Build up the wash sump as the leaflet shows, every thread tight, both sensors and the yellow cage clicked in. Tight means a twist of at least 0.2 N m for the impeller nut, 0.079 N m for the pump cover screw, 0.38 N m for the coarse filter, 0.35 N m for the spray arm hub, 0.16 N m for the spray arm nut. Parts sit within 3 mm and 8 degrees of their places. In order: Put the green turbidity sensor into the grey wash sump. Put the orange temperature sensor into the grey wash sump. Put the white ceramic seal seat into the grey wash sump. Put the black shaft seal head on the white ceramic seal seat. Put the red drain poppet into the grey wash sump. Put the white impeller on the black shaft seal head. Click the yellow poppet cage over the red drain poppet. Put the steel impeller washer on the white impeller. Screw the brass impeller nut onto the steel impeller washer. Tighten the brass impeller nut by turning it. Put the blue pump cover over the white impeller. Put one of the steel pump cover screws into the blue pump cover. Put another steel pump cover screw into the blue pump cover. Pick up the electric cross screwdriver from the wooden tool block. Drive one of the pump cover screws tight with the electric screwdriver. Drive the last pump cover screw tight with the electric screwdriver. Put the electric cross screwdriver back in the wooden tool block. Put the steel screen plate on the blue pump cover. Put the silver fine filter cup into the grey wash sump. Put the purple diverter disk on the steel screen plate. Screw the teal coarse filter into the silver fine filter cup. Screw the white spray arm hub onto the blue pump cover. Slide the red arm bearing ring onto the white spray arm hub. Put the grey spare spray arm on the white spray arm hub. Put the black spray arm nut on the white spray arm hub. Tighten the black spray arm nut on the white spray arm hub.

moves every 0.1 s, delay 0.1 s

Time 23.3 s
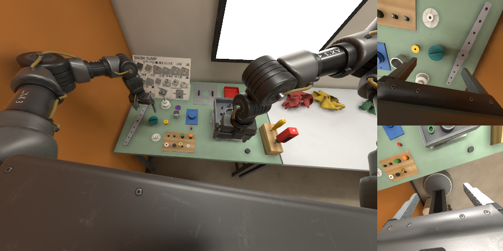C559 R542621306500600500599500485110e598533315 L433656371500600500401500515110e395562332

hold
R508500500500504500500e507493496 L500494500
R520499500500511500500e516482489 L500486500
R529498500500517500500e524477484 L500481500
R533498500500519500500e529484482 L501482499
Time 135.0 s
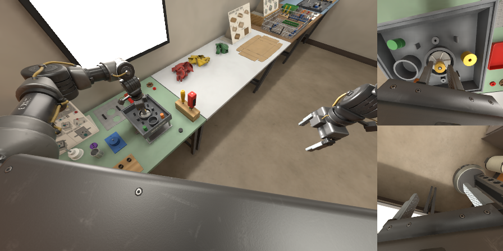C559 R622620308500600500479500402110e652533260 L429660371500600500453500588034e392569329

L500500500500444500500e501499501
L500500500500444500500e500498500
L500499500500445500500
L500500500500444500500
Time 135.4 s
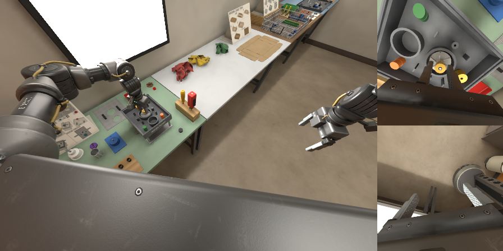C559 R622620308500600500479500402110e652534259 L429660371500600500404500529034e393568329

L500500499500448500500
L500500500500466500500
hold
hold
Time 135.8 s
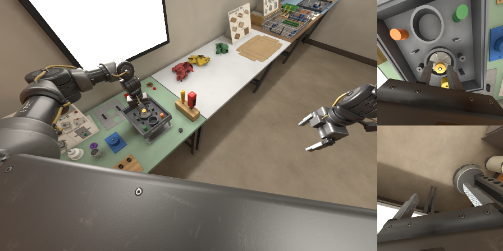C559 R622620308500600500479500402110e652534259 L429660371500600500404500471034e393572328

hold
L500499500500500500466
hold
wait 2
L500500500
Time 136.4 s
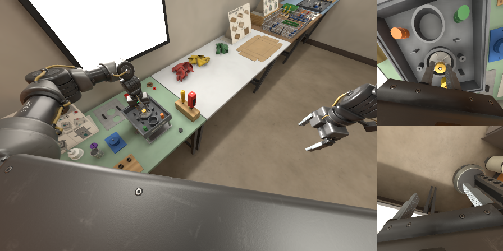C559 R622620308500600500479500402110e652534260 L429660371500600500405500470024e393572329

hold
L500500500500512500500e499496500
L500500500500533500500e500486503
L500500500500548500500e501483504
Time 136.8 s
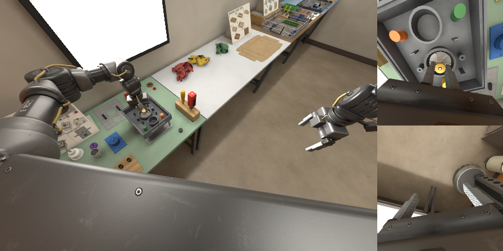C559 R622620308500600500479500402110e652533260 L429660371500600500402500482024e393571329

L500500500500554500500
L500500500500555500500e501488503
L500500500500555500500
L500500500500556500500
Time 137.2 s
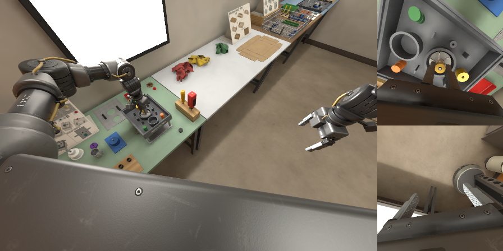C559 R622620308500600500479500402110e652533260 L429660371500600500416500554024e393565330

L500500500500556500500
L500500500500555500500
L500500500500555500500
L500500500500555500500
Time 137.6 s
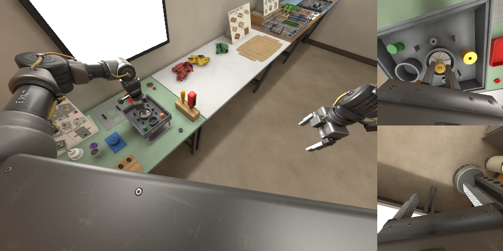C559 R622620308500600500479500402110e652533260 L429660371500600500479500598024e394562331

L500500500500556500500
L500500500500556500500e505488504
L500500500500556500500
L500500500500555500500
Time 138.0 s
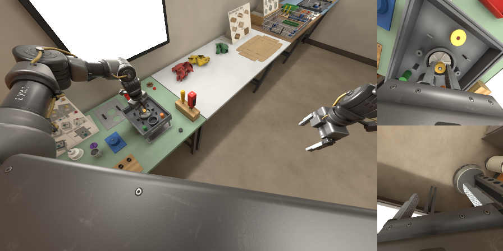C559 R622620308500600500479500402110e652533260 L429660372500600500555500584024e395558332

L500500500500555500500
L500500500500556500500
L500500500500556500500
L500500500500555500500e502499502
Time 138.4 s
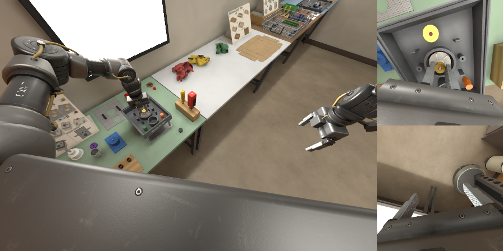C559 R622620308500600500479500402110e652533260 L429660372500600500598500521024e397554334

L500500500500555500500
L500500500500556500500e500501500
L500500500500556500500e499502499
L500500500500555500500
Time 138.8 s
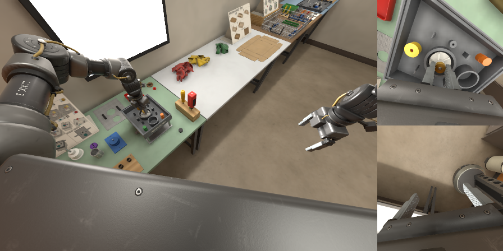C559 R622620308500600500479500402110e652533260 L429660371500600500584500445024e398553334

L500500500500556500500e499502499
L500500500500556500500
L500500500500555500500e500501500
L500500500500555500500
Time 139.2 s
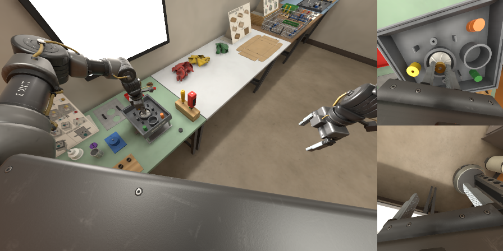C559 R622620308500600500479500402110e652533259 L429660371500600500530500405024e398553334

L500500500500555500500
L500500500500544500500
L500500500500523500500
L500500500500507500500
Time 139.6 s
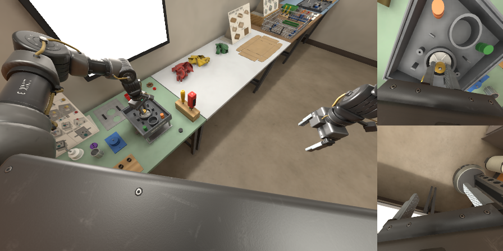C559 R622621308500600500479500402110e652534260 L429661372500600500456500410024e399552335

hold
hold
L500500500500500500510
hold
hold
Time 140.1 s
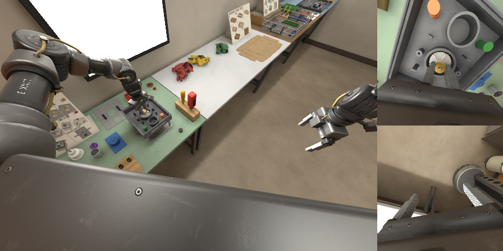C559 R622621308500600500479500402110e652534260 L429661371500600500453500412024e399551335

hold
L500500500500496500500
L500500499500478500500
L500500499500458500500
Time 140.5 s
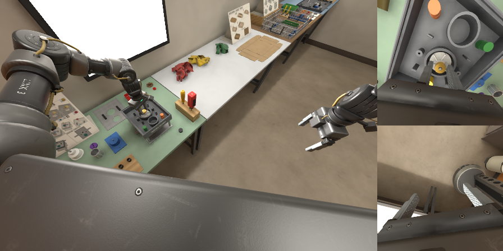C559 R622621308500600500479500402110e652534260 L429661371500600500455500411034e399551335

L500500500500447500500
L499500501500445500500
L499500500500445500500
L500500500500444500500
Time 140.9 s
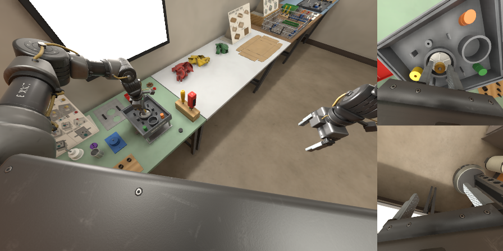C559 R622621308500600500479500402110e652534260 L429661371500600500520500402034e397555333

L500500500500445500500
L500500499500444500500
L500500500500444500500
L500500500500444500500e498508499
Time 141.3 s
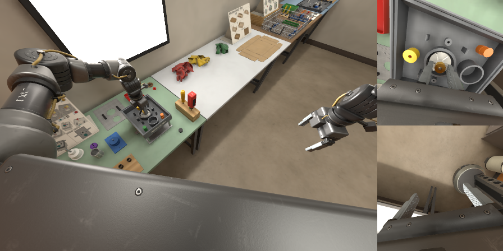C559 R622621308500600500479500402110e652534260 L429661371500600500583500444034e395560332

L500500500500445500500
L500500500500445501500
L500500500500445500500
L500500499500444500500
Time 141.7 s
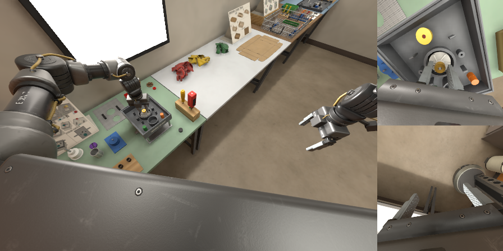C559 R622620308500600500479500402110e652533259 L429660371500600500598500520034e393563331

L499500500500444500500
L500500500500445500500
L500500500500445500500e501508499
L500500499499445500500e501500500
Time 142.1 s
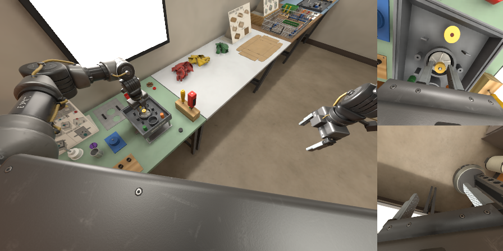C559 R622620308500600500479500402110e652533259 L429660372500600500555500583034e393568329

L501500500500444500500
L500500500500444500500e501499501
L500500500500445500500
L500500500500445500500e500500500
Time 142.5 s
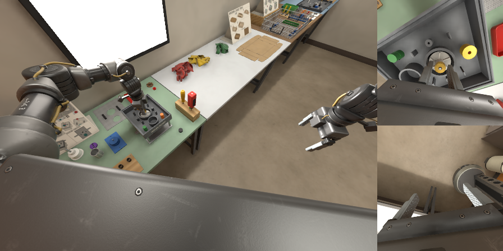C559 R622620308500600500479500402110e652533260 L429660371500600500489500599034e393569329

L500501499500444500500e500497501
L500499500500444500500
L500499500500444500500e500499500
L500500500500444500500
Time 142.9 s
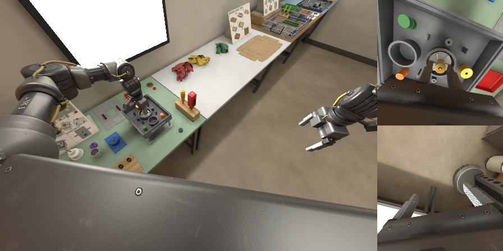C559 R622620308500600500479500402110e652533259 L429660371500600500417500555034e393568329

L500500500500444500500
L500500499500448500500e499506498
L500500500500467500500
L500500500500487500500
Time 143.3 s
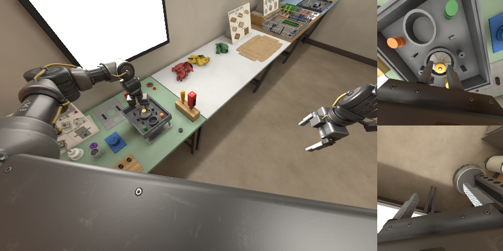C559 R622620308500600500479500402110e652533259 L429660371500600500402500481034e393570329

hold
hold
L500500500500500500466
hold
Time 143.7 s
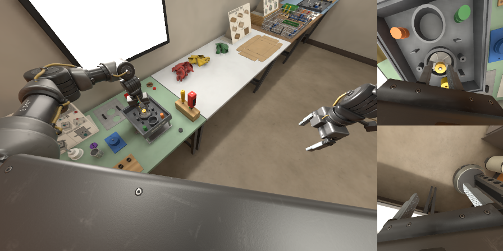C559 R622620308500600500479500402110e652533259 L429660371500600500405500469034e393570329

hold
hold
L500500500500504499500
L500500500500522499500
